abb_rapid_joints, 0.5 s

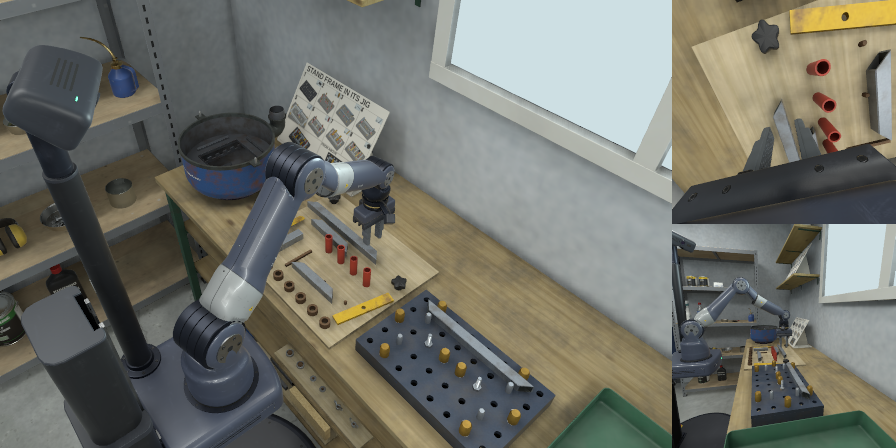R joints -12 53 64 0 64 -79, 608 112 105, 0 0 -100, -100 -1 0, 33. Torso joints 463. Base. Camera -157 -660 1169, 46 56 -68, 78 -63 1
MoveAbsJ [-11.6,52.5,63.6,-0.2,64.1,-78.7], vmax, fine, tool0;
g_MoveTo 32.6;
Set_torso [463.5];
Set_base [0.0,0.0,0.0];

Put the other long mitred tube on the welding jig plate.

MoveAbsJ [-22.6,59.8,52.1,0.1,68.0,-67.4], vmax, fine, tool0;
Set_base [0.0,-0.1,0.0];
